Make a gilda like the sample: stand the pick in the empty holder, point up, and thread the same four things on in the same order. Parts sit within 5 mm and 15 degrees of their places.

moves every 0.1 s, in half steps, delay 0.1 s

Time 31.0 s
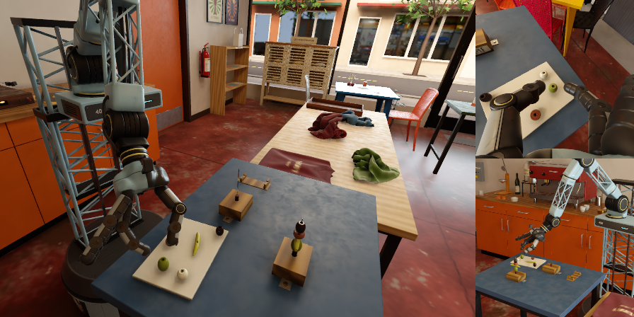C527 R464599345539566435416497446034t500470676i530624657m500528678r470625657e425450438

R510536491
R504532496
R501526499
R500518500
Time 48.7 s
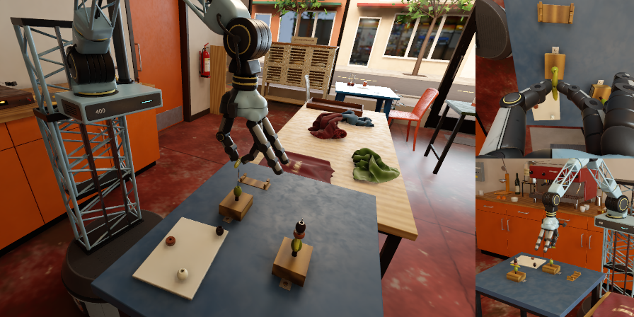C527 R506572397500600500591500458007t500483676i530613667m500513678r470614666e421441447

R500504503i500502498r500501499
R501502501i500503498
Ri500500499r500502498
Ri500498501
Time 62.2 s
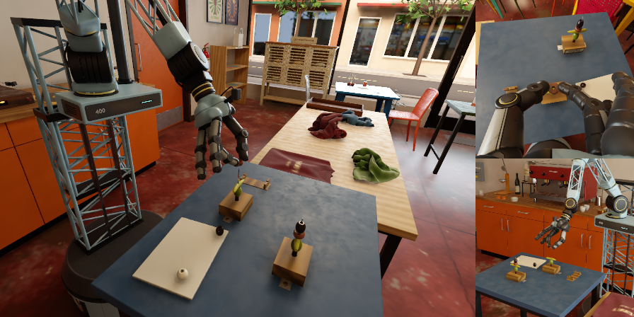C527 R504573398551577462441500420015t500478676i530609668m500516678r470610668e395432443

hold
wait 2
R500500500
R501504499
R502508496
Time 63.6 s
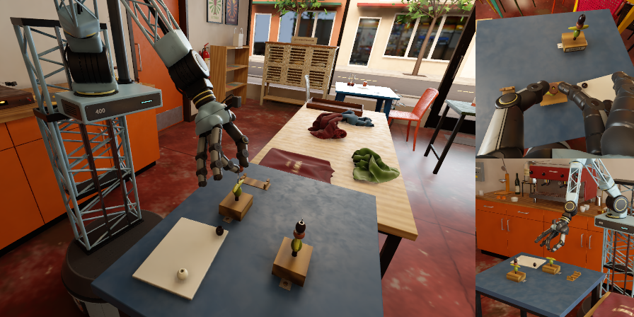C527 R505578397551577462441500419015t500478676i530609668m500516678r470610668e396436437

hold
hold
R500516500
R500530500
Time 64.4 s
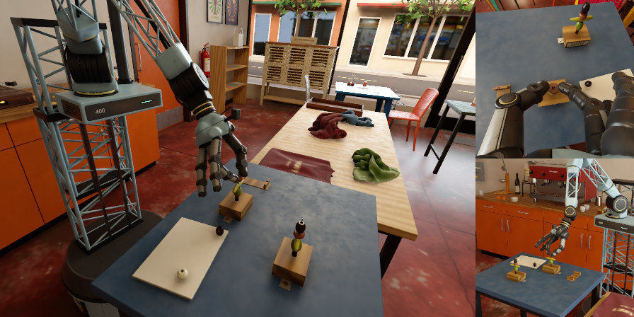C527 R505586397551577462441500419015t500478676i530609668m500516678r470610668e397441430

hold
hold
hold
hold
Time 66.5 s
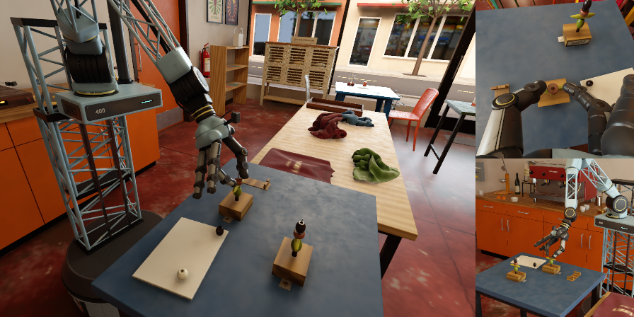C527 R505587397551577462441500420030t500472676i530623658m500526678r470623659e398443428

R487496509r500503497
R471492521
R449488530e461480508
R435492526e452480506
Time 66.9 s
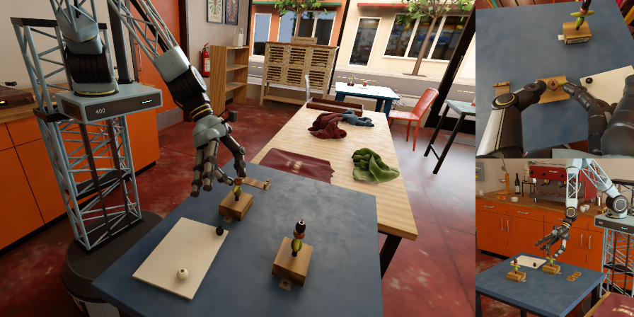C527 R502587399551577462441500420030t500472676i530625657m500526678r470622659e396441429

R431512492500500503500e454496488
R439532456500498506500e462514467
R464540425
R489538410501498504500
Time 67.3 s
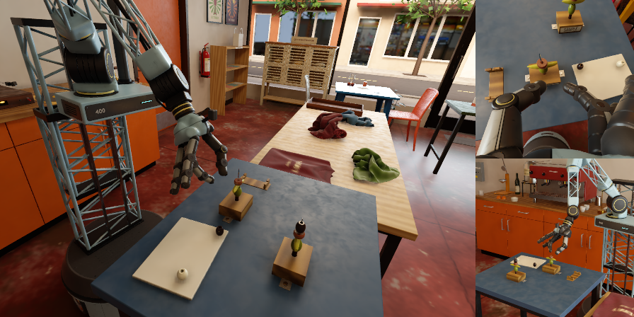C527 R488589398550578462441498419030t500472676i530625657m500526678r470622659e386440426

R509530411501498504500
R520524423
R519516437500500503500
R517510453
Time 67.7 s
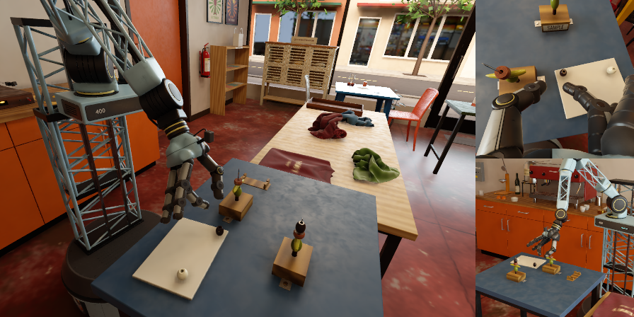C527 R488597378548580464442498418030t500472676i530625657m500526678r470622659e389448419

R514504471
R508504485
R502502490
R502500496
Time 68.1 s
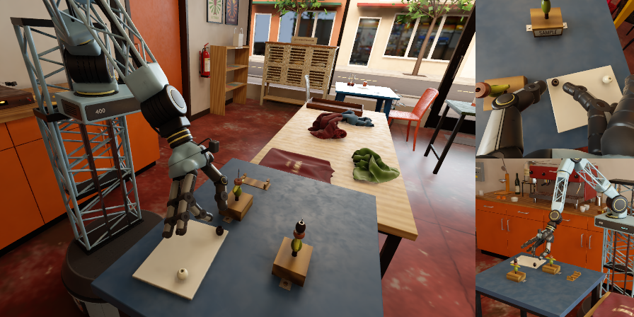C527 R491598372548580464442497418030t500472676i530625657m500526678r470622659e392449418

hold
hold
R500500500
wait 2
R507510496
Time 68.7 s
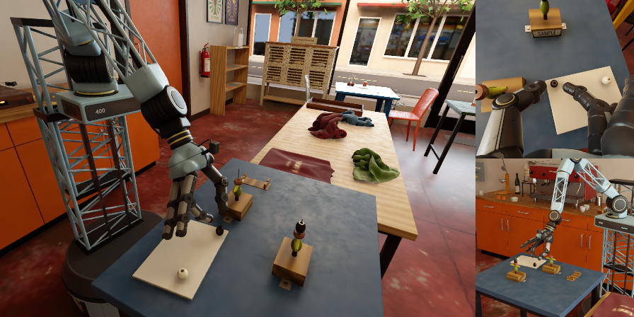C527 R491598372548580463442497418030t500472676i530625657m500526678r470622659e392449418

R513522491
R516534488
R510536491
R504532496
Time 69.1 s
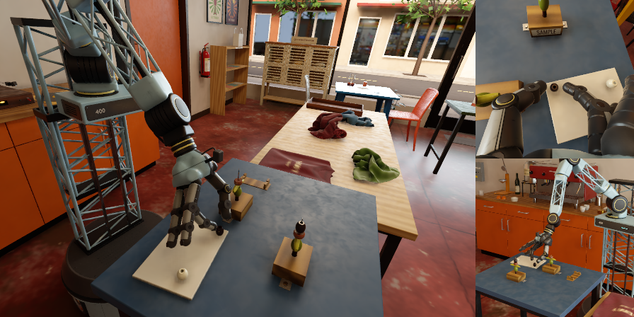C527 R494603370548580464442497418030t500472676i530625657m500526678r470622659e394453415

R501526499
R500520500
R501514501
R501508501
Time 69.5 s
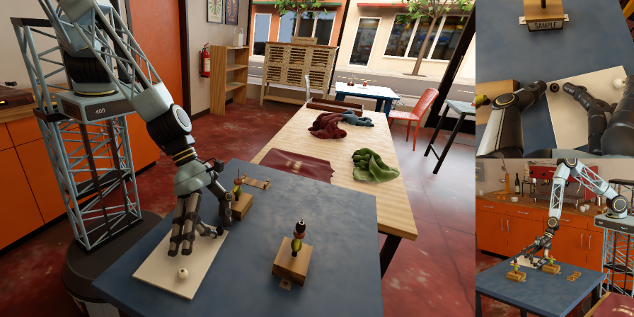C527 R494609370548580463442497418030t500472676i530625657m500526678r470622659e395459410

R500502500
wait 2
Rt500502500m500498500r500502498
Rt500505500m500495500
Rt500505500
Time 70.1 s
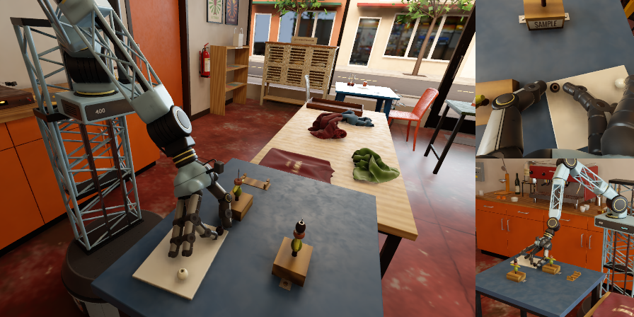C527 R494609370548580463442497418030t500473676i530625657m500526678r470622659e394460410

Rt500505500m500495500r500503497
Rt500505500m500495500
Rt500505500m500495500
Rt500505500m500495500
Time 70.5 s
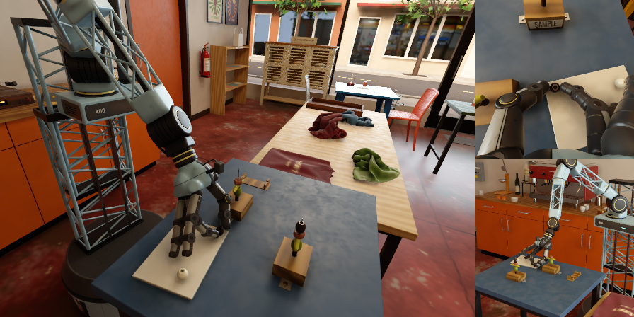C527 R494609370548580463442497418017t500479676i530625657m500519678r470621660e394460410

Rt500502499i500500501m500498499
Rt500503498i500495504m500494497r500501499
Rt500503498i500493506r500498502
Rt500505499i500492507m500492498r500496503
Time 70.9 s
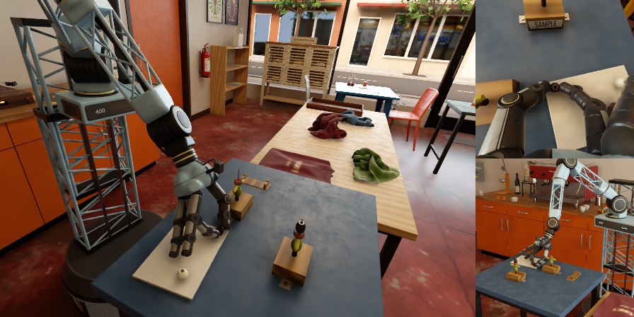C527 R494609370548580463442497418015t500480676i530622660m500518678r470620661e394460410

Rt500505499i500497503r500496503
hold
Ri500499501m500493498r500495503
hold
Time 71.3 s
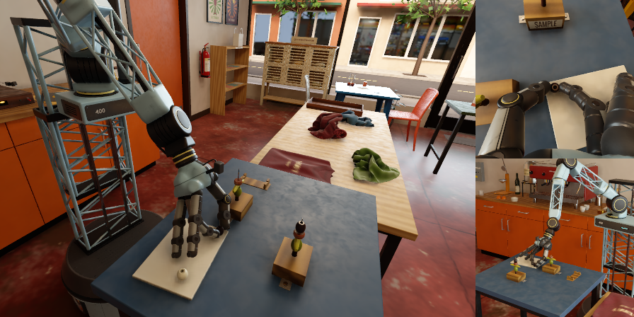C527 R494609370548580463442497418014t500480676i530615665m500518678r470616664e394460410

R500496500r500495504
R500484500r500493504
R501466501r500495503
R501442504r500499500
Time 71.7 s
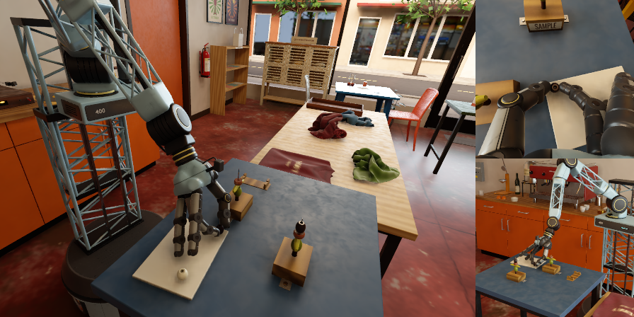C527 R494605370548580463442497418014t500480676i530614666m500518678r470607670e394457412

R501422507r500499501
R504408513
R507404520
R510412526e520430600
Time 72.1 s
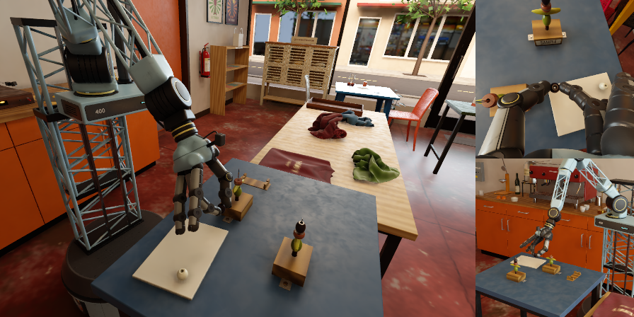C527 R495587372548580463442497418014t500481676i530613666m500518678r470606671e396441429

R509422527r500501499e521440597
R510432534499502501500e525448596
R519442553e526456595
R525458572r500499500e523466582
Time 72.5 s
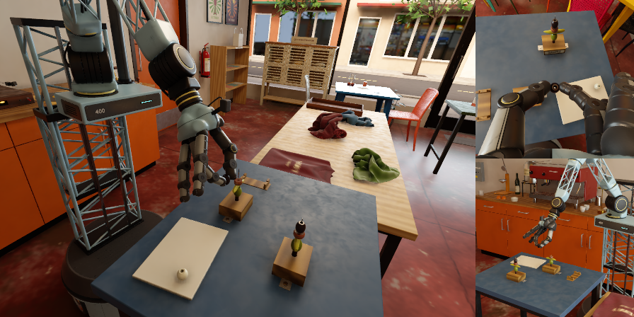C527 R498572380548580463442497419014t500481676i530613666m500518678r470607670e400430448

R524480578501502501500e514478555
R523498573e507490526
R520510558e507500507
R516514539e509504498
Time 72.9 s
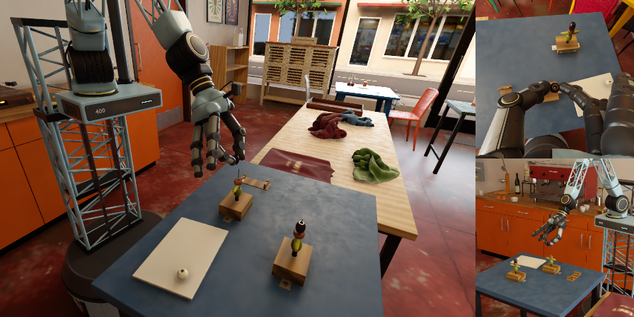C527 R502569394547580462441497419014t500481676i530613666m500518678r470605671e401427455

R512514519
R507512505500500500500
R501508499
hold
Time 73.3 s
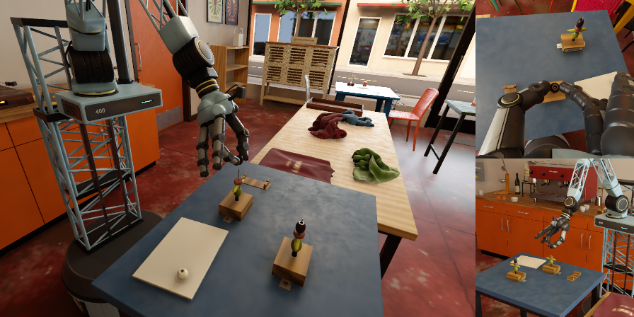C527 R505572398547580462441497420014t500481676i530613666m500518678r470605671e403429454

R500500500
hold
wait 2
R500502500
R500506500
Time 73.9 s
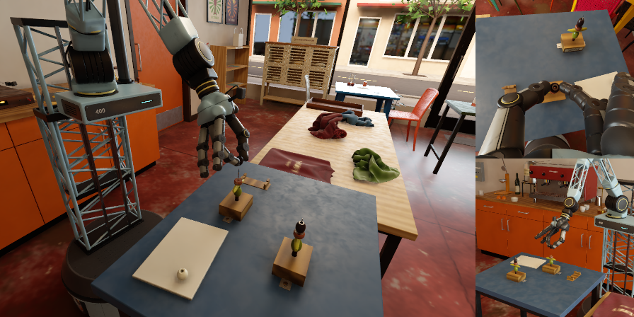C527 R505572398547580462441497419014t500481676i530613666m500518678r470605671e403429454

R501510501
R501510501
R500512500
R499512499
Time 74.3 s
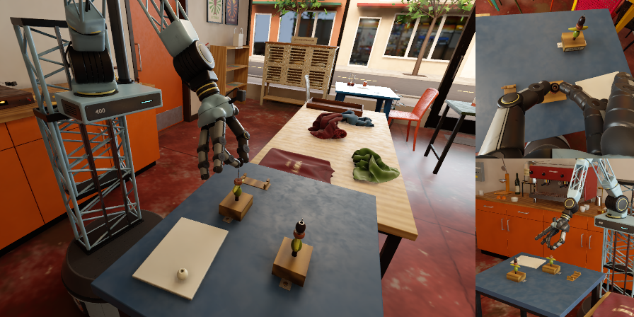C527 R505574398547580462441497419014t500481676i530613666m500518678r470605671e403430451

R500512500
R501510501
R501510501
R499510499
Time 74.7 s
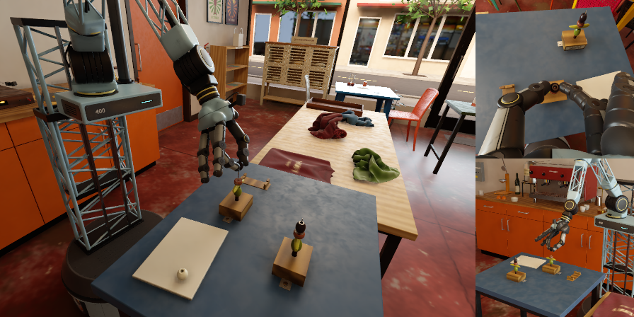C527 R505576398547580462441497419014t500481676i530613666m500518678r470605671e404431449

R499512499
R500512500
R501510501
R500510500
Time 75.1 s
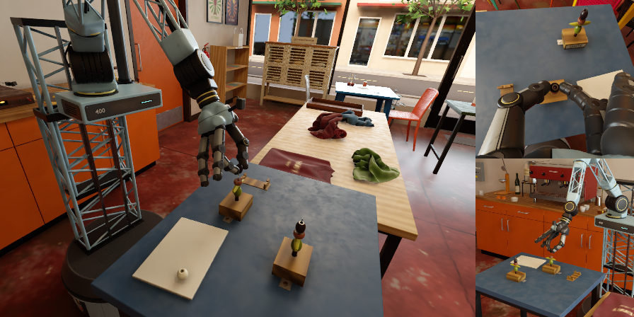C527 R505579398547580462441497420014t500481676i530613666m500518678r470605671e404433446

R500512500
R499512499
R500512500
R499510501
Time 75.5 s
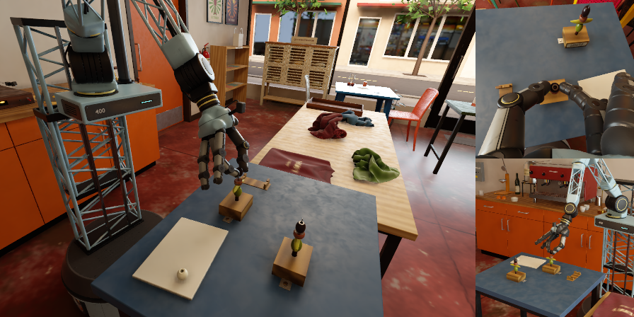C527 R505581398547580462441497419014t500481676i530613666m500518678r470605671e404434443

R500510500
R500512500
R500510500
hold
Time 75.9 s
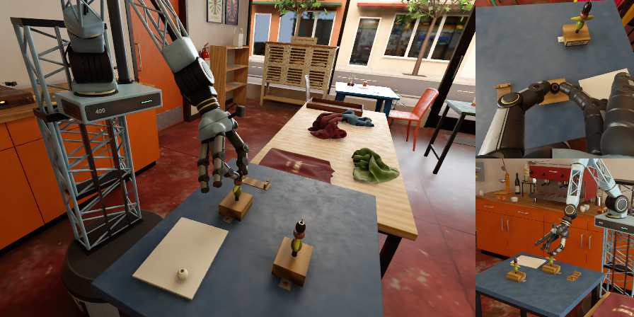C527 R505584398547580462441497419014t500481676i530613666m500518678r470605671e405437440

hold
Rt500504499
Rt500502499m500497499
Rt500500499i500501500m500501500
Rt500499500
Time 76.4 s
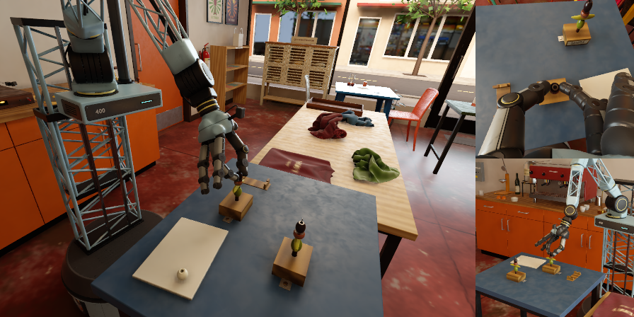C527 R505584398547580462441497419015t500480676i530613666m500518678r470605671e405437440

Rm500501500
Rt500499500i500500501
Rt500498500i500498502m500501500
Rt500494500i500501500m500505500r500502499
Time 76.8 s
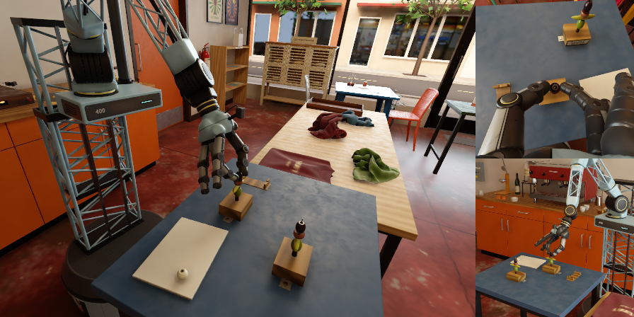C527 R505584398547580462441497419017t500479676i530614666m500520679r470605671e405437440

Rt500494500i500506495r500511493
Ri500506495r500513491
Rt500498500r500514490
Ri500505496r500510492
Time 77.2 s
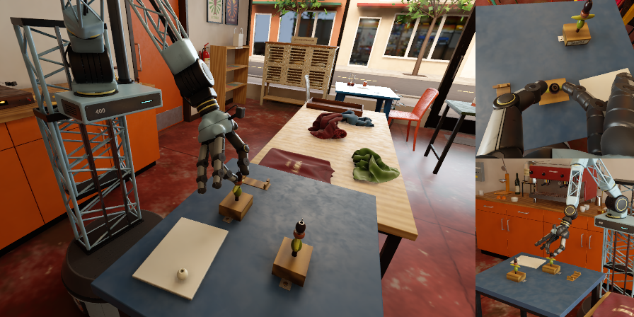C527 R505584398547580462441497419028t500473676i530614666m500524679r470617663e405437440

hold
Rr500504497
Ri500505496m500500499
Ri500505496
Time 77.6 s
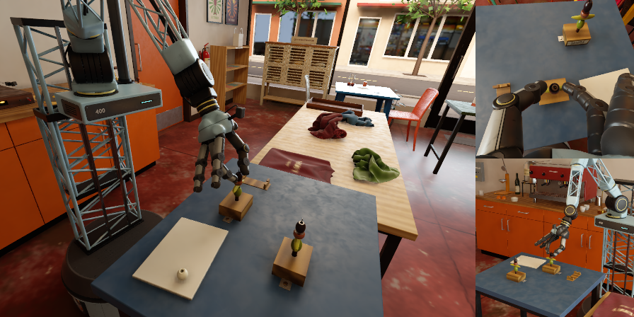C527 R505584398547580462441497419028t500473676i530618663m500525679r470624657e405437440

Ri500505496
Ri500505496
R491496505t500497500m500504500
R481492515t500493500m500507500
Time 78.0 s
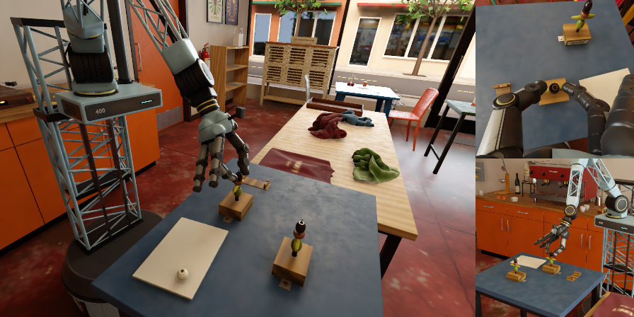C527 R505584398547580462441497419029t500473676i530623658m500525678r470625657e404436441

R466484525t500490500i500502498m500510500
R453476534t500491500m500508500
R446458538
R447438537
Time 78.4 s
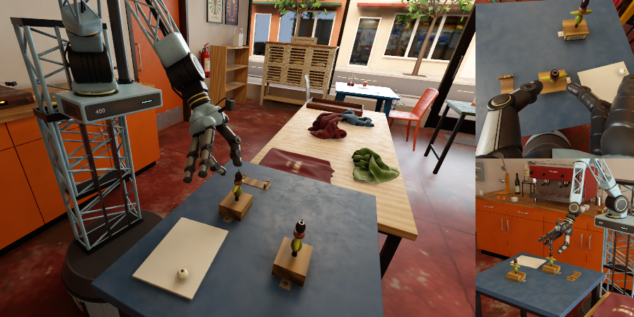C527 R497580404547580462441497420046t500464676i530623659m500534678r470625657e399432444

R454428533
R462430529
R469442522
R475452517
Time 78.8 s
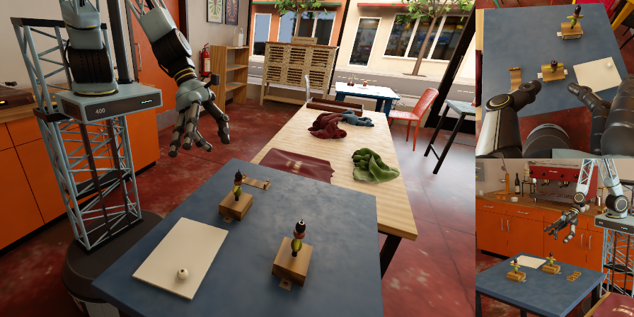C527 R487564411547580462441497420050t500462676i530623659m500535678r470625657e388419466

R482464513
R488476508
R493488504
hold
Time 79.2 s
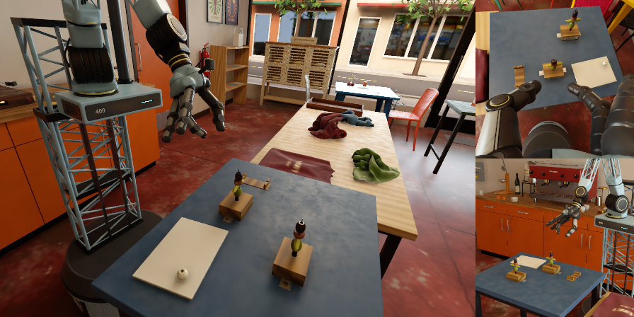C527 R484558413547580462441497419050t500462676i530623659m500535678r470625657e385415476

hold
hold
hold
hold
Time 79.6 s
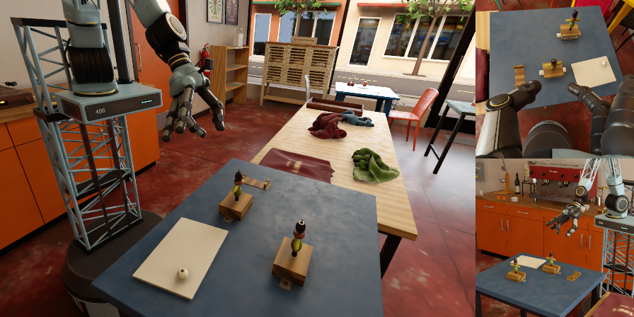C527 R484558413547580462441497419050t500462676i530623659m500535678r470625657e385415476

hold
hold
hold
hold
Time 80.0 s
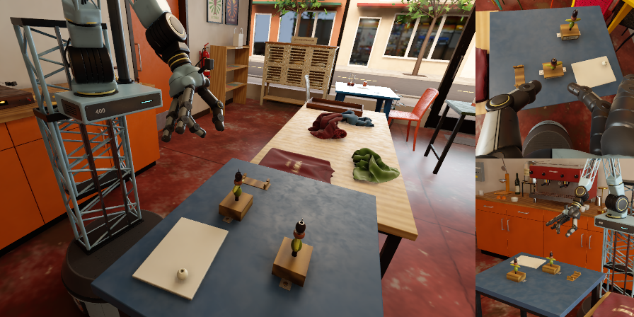C527 R484558413547580462441497419050t500462676i530623659m500535678r470625657e385415476

done
